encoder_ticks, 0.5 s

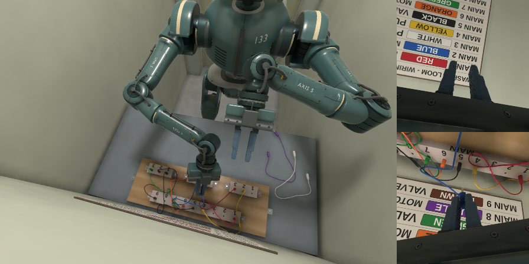R joints 80 19 -93 90 43 -76 55, 584 -47 173, 61 -5 -79, -29 91 -28, 10. L joints 96 24 -69 114 47 -104 76, 511 57 450, 82 0 -57, 0 100 1, 22. Torso joints 454. Base. Camera 676 18 906, -41 -16 -90, -24 97 -6
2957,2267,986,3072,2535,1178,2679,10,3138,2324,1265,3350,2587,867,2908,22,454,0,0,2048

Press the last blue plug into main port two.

2849,2038,1013,2741,2407,1306,2889,0,3139,2323,1265,3349,2587,867,2908,22,454,0,0,2048
